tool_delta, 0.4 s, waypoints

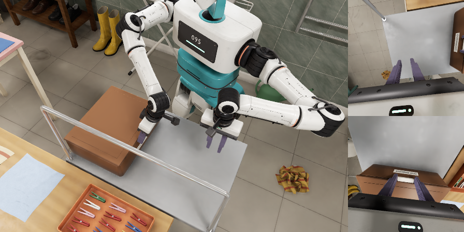R -88 953 626, -24 96 12, -45 0 -89, 60. L 181 844 509, 0 100 0, -90 0 44, 31. Base. Camera 1066, 3 79 61, 100 -4 0

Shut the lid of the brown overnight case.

R500500498500500500529 L500500500500500500532 B500500500
